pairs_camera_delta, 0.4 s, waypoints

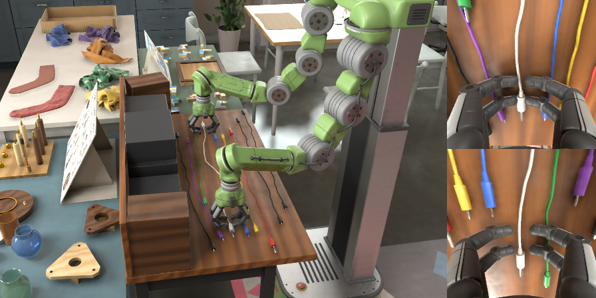R -84 -71 2061, -1 85 53, -99 8 -14, 24, tips 18 -20 131, 18 20 131, -18 20 131, -18 -20 131. L 20 241 1550, -1 85 53, 99 -8 13, 9, tips 18 12 130, 18 -13 130, -18 -13 131, -18 13 131. Base. Camera 1022, 1 -85 -53

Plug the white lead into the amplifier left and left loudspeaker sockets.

R: position x=+1 y=+2 z=+1 rotation rx=-0.1 ry=+0.1 rz=-0.2 grip=+1 thumb thumb_x=+0 thumb_y=+0 thumb_z=-1 index index_x=+0 index_y=+1 index_z=+1 middle middle_x=+0 middle_y=+2 middle_z=+2 ring ring_x=+0 ring_y=-2 ring_z=+2 | L: position x=-1 y=+0 z=+2 rotation rx=+0.2 ry=+0.0 rz=+0.0 grip=+4 thumb thumb_x=+0 thumb_y=+3 thumb_z=+0 index index_x=+0 index_y=-3 index_z=+0 middle middle_x=+0 middle_y=-1 middle_z=-1 ring ring_x=+0 ring_y=+2 ring_z=-1 | base forward=+0 left=+0 turn_left=+0.0
